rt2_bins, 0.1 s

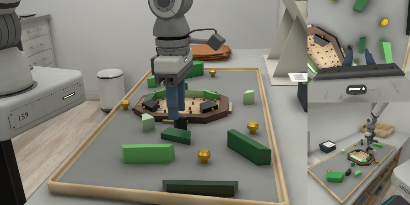R 537 65 82, 0 1 -100, 17 -99 0, 36. Camera 832 -497 340, -50 79 -35, 86 51 -7

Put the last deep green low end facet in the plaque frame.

0 129 126 127 127 128 121 172
